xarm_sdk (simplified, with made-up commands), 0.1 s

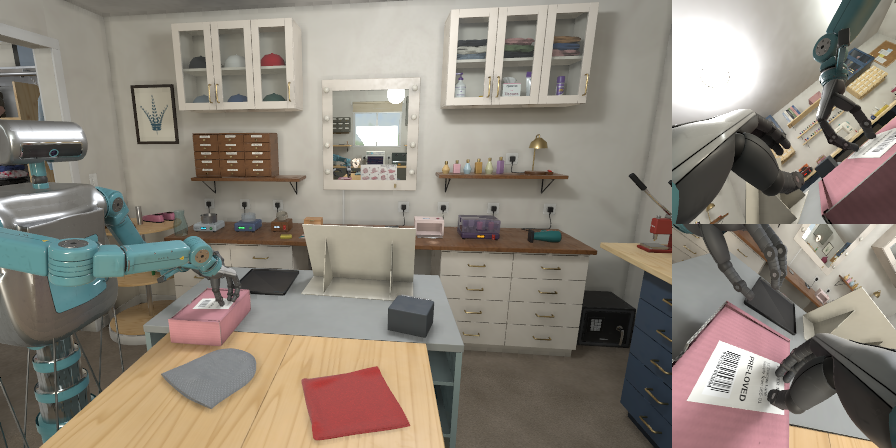R 560 74 91, 1 3 -100, 34 94 3, 22, tips 15 29 124, 21 66 126, 4 67 125. L 473 200 136, 87 -17 -46, -45 9 -89, 39, tips 15 -20 124, 21 -74 125, 4 -74 126. Base. Camera 1056 -974 585, -13 97 -22, 99 14 -1
right.set_servo_cartesian([560.4, 73.8, 90.6, 178.3, 0.0, 159.9])
right.set_gripper_position(193)
right.move_thumb(15.2, 29.4, 124.1)
right.move_index(20.9, 65.6, 125.9)
right.move_middle(4.1, 66.8, 125.5)
left.set_servo_cartesian([473.1, 199.7, 136.3, -117.5, 0.1, -100.9])
left.set_gripper_position(348)
left.move_thumb(14.9, -19.5, 124.2)
left.move_index(20.9, -73.8, 125.4)
left.move_middle(4.0, -73.9, 125.7)
base.move(0.0, 0.0, 0.0)

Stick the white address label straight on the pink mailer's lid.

right.set_servo_cartesian([561.9, 70.9, 81.0, 178.6, 0.1, 160.1])
right.set_gripper_position(240)
right.move_thumb(9.2, 26.2, 124.4)
right.move_index(20.8, 66.8, 124.9)
right.move_middle(4.1, 68.5, 126.2)
left.set_servo_cartesian([496.5, 246.6, 145.2, -120.3, 0.1, -99.9])
left.set_gripper_position(352)
left.move_thumb(15.1, -19.9, 124.2)
left.move_index(20.8, -73.9, 125.4)
left.move_middle(4.1, -74.0, 125.6)
base.move(-0.1, 0.2, 0.0)
